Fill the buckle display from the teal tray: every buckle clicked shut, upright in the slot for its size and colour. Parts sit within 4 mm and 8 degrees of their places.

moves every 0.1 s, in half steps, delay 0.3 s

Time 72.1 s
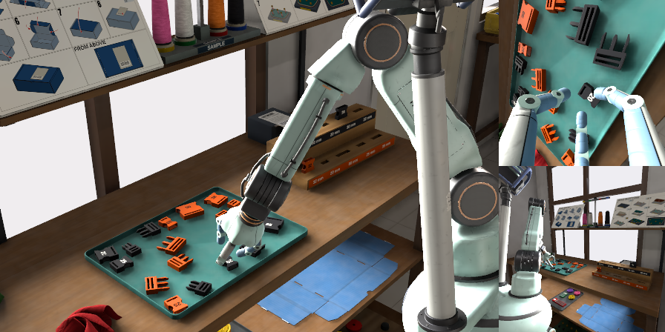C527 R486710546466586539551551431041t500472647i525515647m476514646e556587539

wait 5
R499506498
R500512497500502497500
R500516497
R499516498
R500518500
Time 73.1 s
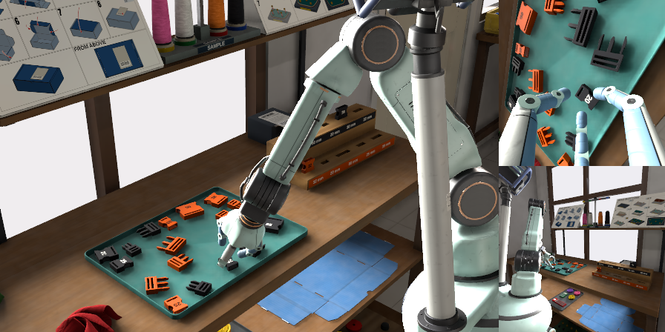C527 R486711546468586540552551432041t500472647i525514647m476514646e555587539

R500518500t500505500i495497499m504498500
R500510500m509495500
R500506500t500505500i496499500m505498501
Rt500505500i499501500m501501500
Rt500505500i500502501m498503500
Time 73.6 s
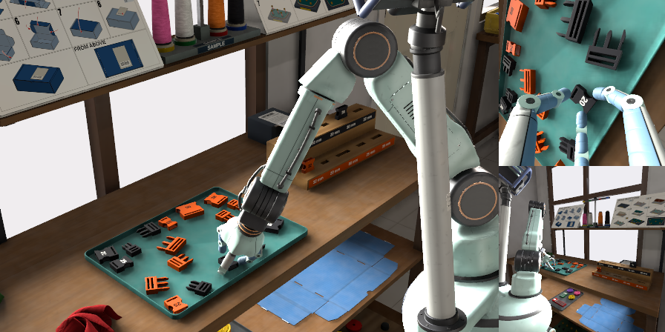C527 R486716546469586540552551431038t500473647i524513646m476513646e552590538

Rt500502499i496500499m505499499
Rt500503498i492497498m510496497
Rt500505497i489496496m513494495
Ri489496496
hold
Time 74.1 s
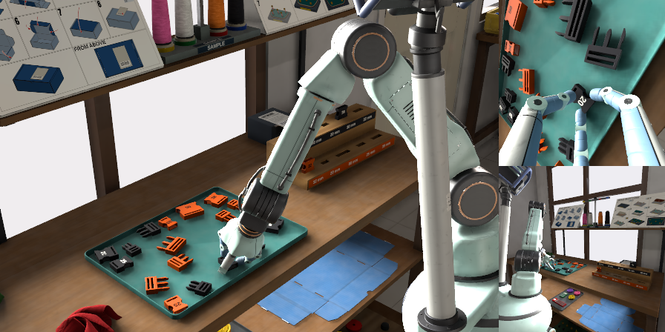C527 R487716546469586540552551431028t500481646i521510646m480510646e551590538

Rm511498496
hold
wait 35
R500486500500500503500t500497501i493500498m507500498
R502470506498502507500t500499500i490499496m510499496
R514454528492512512500i490498496m511498496
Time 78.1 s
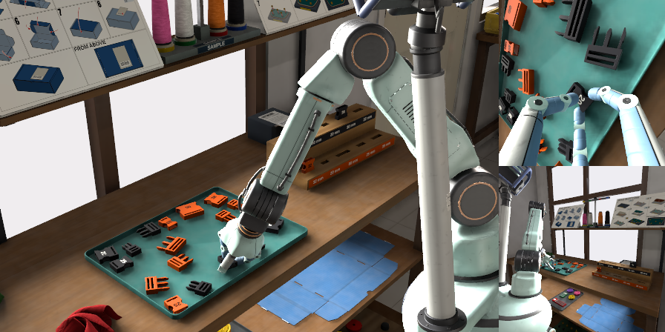C527 R486716546469586540552551431021t500486643i521508646m482506645e551590538

R526444554486524518500t500501499i489498496
R539444578479538521500
R548452594476548524500t500501500
R550458600477552525500
R552462601477554525500
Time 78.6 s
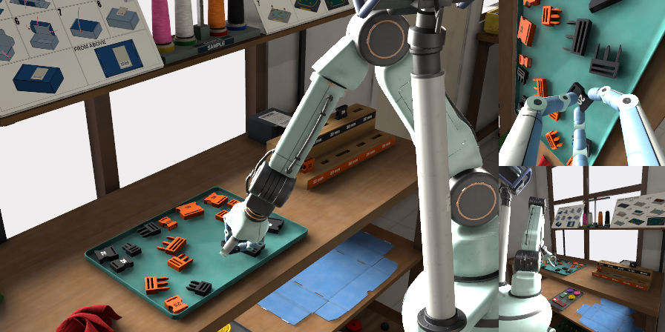C527 R489707552465585538541551424022t500485643i521508645m482506646e561584542

R553464603478554527500
R553468603480554526500
R553472603483554526500
R551472604484556527500
R551474604484554527500
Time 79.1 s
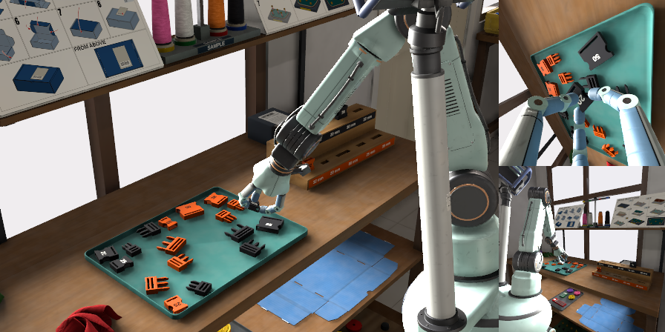C527 R501697576463586536494536407021t500486643i521508645m482506646e582576549

R553476605484554527500
R553478605487552528500
R551480604487552528500
R553482605487552530500
R554482607488550532500
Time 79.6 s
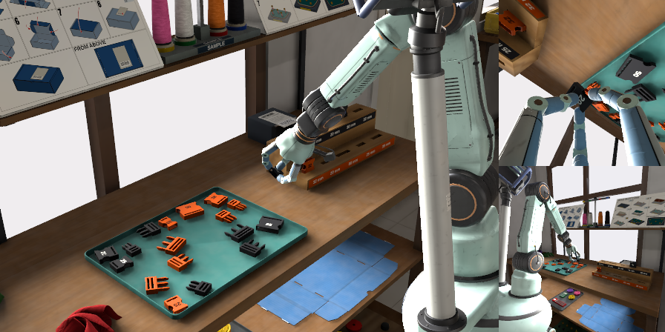C527 R516688608460582541437508423021t500486643i521508645m482506646e591574549

R555482608488548532500
R553486605488546532500
R554488607488544535500
R554490607488542537500
R555492608488542537500
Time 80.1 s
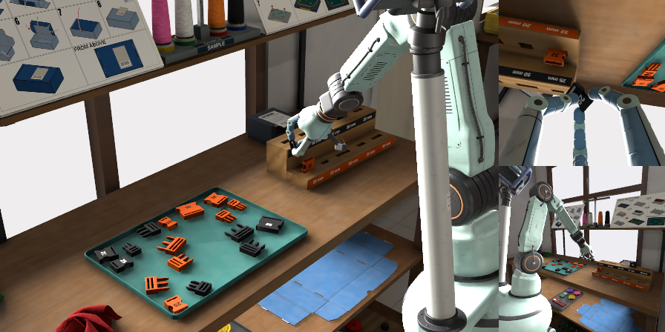C527 R531684637458576550411477461021t500486643i521508645m482506645e590575554

R554498607488540537500
R554502607489538542500
R553506605489534545500
R549510595486532547500
R540514579484528546500
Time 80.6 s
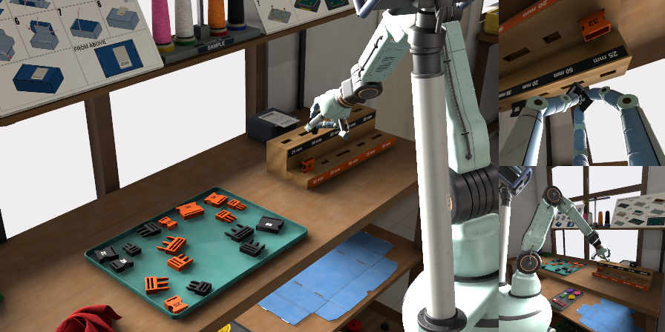C527 R544682664455570556415447498021t500486643i521508645m482506645e589580569

R528516556485522540500
R515516529487514530500
R506508510493506517500
R501502502500502506500
hold
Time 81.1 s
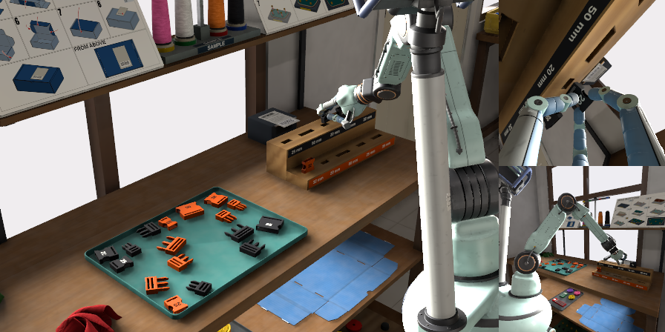C527 R557685690445557561451419532021t500486643i521508645m482506645e592590588

hold
hold
R500500500
hold
hold
hold
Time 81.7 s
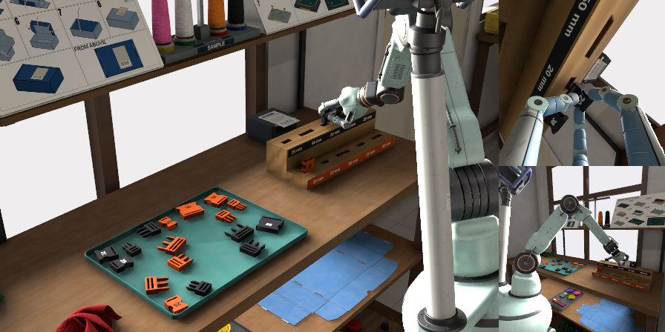C527 R557686692442555561458416535021t500486643i521508645m482506645e593591591

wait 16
R500502500
R497506500503498503500
R494510500505496503500
R497510500507496502500
R497510500
R500510500
R500508500491500492500
R499504498480500483500
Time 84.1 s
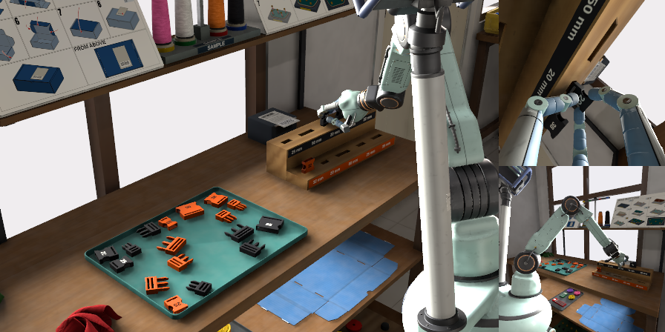C527 R556688692440551561459414531021t500486643i521508645m482506645e593593593

R497502500476500479500
R498502501501500502500
hold
hold
hold
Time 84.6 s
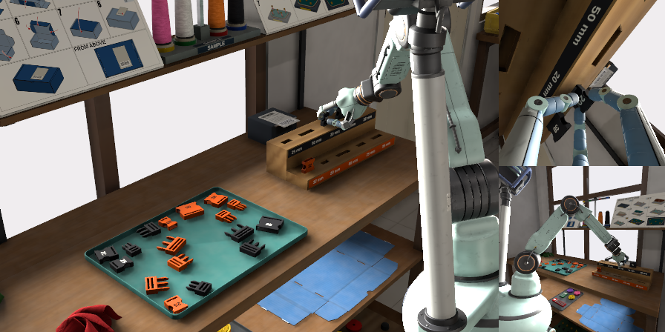C527 R556689691445563555451423540021t500486643i520508645m481506646e592592592

hold
hold
hold
hold
hold
